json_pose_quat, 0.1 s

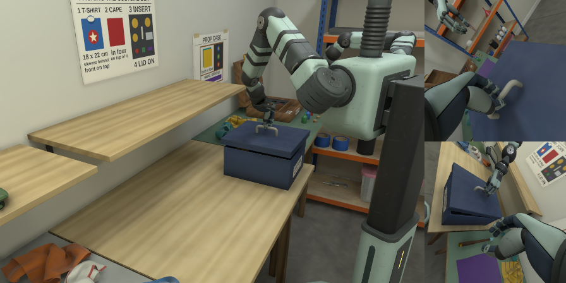R 436 -293 312, 0 0 -100, 43 90 0, 27, tips 13 19 104, 20 59 105, 6 59 105, -8 33 55. L 442 -12 211, 1 0 -100, -22 98 0, 6, tips 13 -28 104, 18 -47 105, 4 -46 105, -10 -44 102. Base. Camera -419 999 693, 71 -59 -39, -64 -77 0
{"right": {"position": [0.436, -0.293, 0.312], "rotation": [0.000, 0.222, 0.975, 0.002], "gripper": 0.027, "thumb": [0.013, 0.019, 0.104], "index": [0.020, 0.059, 0.105], "middle": [0.006, 0.059, 0.105], "ring": [-0.008, 0.033, 0.055]}, "left": {"position": [0.442, -0.012, 0.211], "rotation": [0.004, -0.110, 0.994, -0.001], "gripper": 0.006, "thumb": [0.013, -0.028, 0.104], "index": [0.018, -0.047, 0.105], "middle": [0.004, -0.046, 0.105], "ring": [-0.010, -0.044, 0.102]}, "base": [0.000, 0.000, 0.000]}

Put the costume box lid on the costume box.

{"right": {"rotation": [0.000, 0.222, 0.975, 0.001]}, "left": {"position": [0.442, -0.013, 0.210], "rotation": [0.004, -0.112, 0.994, 0.000], "gripper": 0.000, "thumb": [0.011, -0.050, 0.095], "index": [0.016, -0.035, 0.100], "middle": [0.003, -0.038, 0.100], "ring": [-0.010, -0.042, 0.100]}, "base": [0.000, 0.000, -0.001]}
